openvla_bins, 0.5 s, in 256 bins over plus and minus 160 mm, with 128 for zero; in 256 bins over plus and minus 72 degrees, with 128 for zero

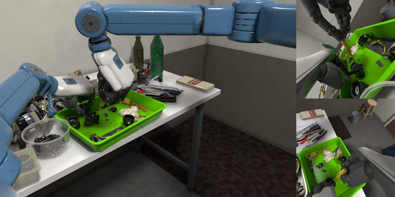R -143 -9 797, -43 63 64, 87 49 11, 0, tips 21 52 176, 33 80 178, 8 65 173, -14 61 80, -31 59 72. L -250 43 913, -3 59 81, -77 50 -39, 0, tips 22 -52 176, 23 -78 178, 9 -64 89, -15 -61 79, -31 -59 72. Camera 492, 0 -90 -44

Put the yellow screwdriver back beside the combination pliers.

124 124 130 106 166 149 0 128 128 128 128 128 128 128 128 128 128 128 128 128 128 128 128 128 128 128 128 128 0 128 128 128 128 128 128 128 128 128 128 128 128 128 128 128
